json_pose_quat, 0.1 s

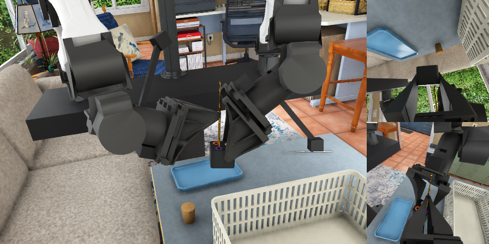R 483 -12 947, -13 88 -45, 97 20 11, 3. L 482 16 867, -11 -78 -61, 97 -23 12, 44. Camera 907 -135 1163, -88 14 -46, 20 98 -8
{"right": {"position": [0.483, -0.012, 0.947], "rotation": [0.375, -0.516, -0.679, -0.364], "gripper": 0.003}, "left": {"position": [0.482, 0.016, 0.867], "rotation": [0.313, 0.720, 0.535, -0.311], "gripper": 0.044}}

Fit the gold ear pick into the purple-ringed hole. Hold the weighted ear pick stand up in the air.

{"right": {"position": [0.483, -0.012, 0.943], "rotation": [0.375, -0.515, -0.680, -0.363], "gripper": 0.000}, "left": {"position": [0.482, 0.015, 0.867], "rotation": [0.314, 0.720, 0.535, -0.312], "gripper": 0.034}}
